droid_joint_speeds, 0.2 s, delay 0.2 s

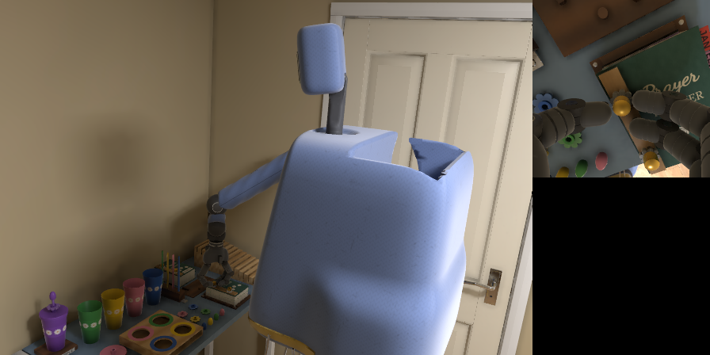R joints 83 54 -118 91 -57 -5 -115, 716 -466 65, -1 0 -100, -47 -88 0, 18, tips 0 -21 159, 15 20 160, -15 19 160. Torso joints 921. Base. Camera -346 992 1034, 48 -84 -26, -86 -51 6

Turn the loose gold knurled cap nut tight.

[0.18, -0.05, -0.31, 0.02, 0.17, 0.09, -1.70, 0.88, 0.000, 0.000, 0.000, 0.000, 0.000, 0.000, 0.000, 0.000, 0.000, -0.001, 0.000, 0.000, 0.00]
